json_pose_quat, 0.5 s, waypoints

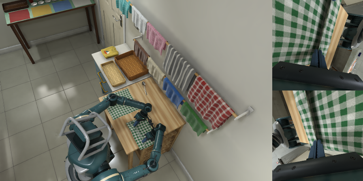R 439 -22 25, -62 9 -78, 78 0 -62, 2. L 445 138 29, -61 -10 -79, -79 0 61, 2. Base. Camera 72 -460 1510, 30 50 -81, 88 -48 3
{"right": {"position": [0.439, -0.022, 0.025], "rotation": [0.263, -0.678, -0.657, 0.201], "gripper": 0.002}, "left": {"position": [0.445, 0.138, 0.029], "rotation": [0.259, 0.678, -0.660, -0.195], "gripper": 0.002}, "base": [0.000, 0.000, 0.000]}

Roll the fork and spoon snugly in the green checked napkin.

{"right": {"position": [0.444, -0.023, 0.018], "rotation": [0.261, -0.678, -0.657, 0.202], "gripper": 0.003}, "left": {"position": [0.449, 0.139, 0.021], "rotation": [0.257, 0.678, -0.660, -0.196], "gripper": 0.003}}
